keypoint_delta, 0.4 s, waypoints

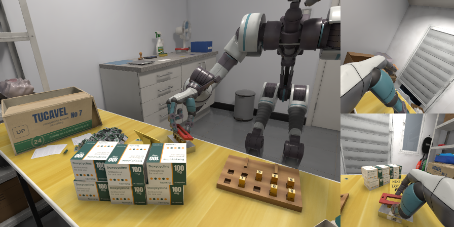R 23 324 672, -5 82 -57, -87 -31 -38, 17, tips 21 31 153, 23 82 155, 9 56 78. L 405 -71 551, -81 44 -39, -36 15 92, 119, tips 21 14 152, 30 -130 154, 6 -130 154. Camera 396, -2 37 93, 100 5 0

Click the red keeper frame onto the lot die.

R497505502486495493513504505t501510498i502490497m500500500 L500500500
